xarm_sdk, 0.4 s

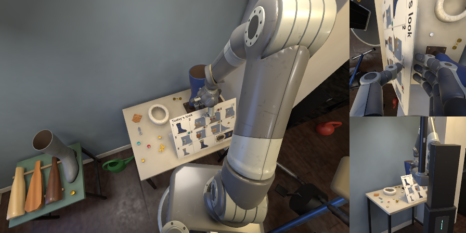R 514 37 255, 0 0 -100, 90 44 0, 29, tips 0 -26 175, 30 26 178, 0 26 177, -30 26 177. Base. Head 5 59. Camera 8 163 1004, 51 5 -86, 9 -100 0
arm.set_servo_cartesian([513.5, 37.2, 254.7, 179.9, -0.1, 115.9])
arm.set_gripper_position(161)
arm.move_thumb(0.0, -26.3, 174.9)
arm.move_index(30.3, 25.8, 177.5)
arm.move_middle(0.0, 25.9, 177.4)
arm.move_ring(-30.3, 26.1, 177.5)
base.move(0.0, 0.0, 0.0)
head.move(5.0, 58.9)

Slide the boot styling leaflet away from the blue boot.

arm.set_servo_cartesian([513.1, 37.1, 252.6, 179.7, 0.0, 115.9])
arm.set_gripper_position(141)
arm.move_thumb(0.0, -23.6, 176.5)
arm.move_index(30.3, 21.5, 178.5)
arm.move_middle(0.0, 22.6, 178.4)
arm.move_ring(-30.3, 22.6, 178.5)
base.move(0.1, 0.0, 0.0)
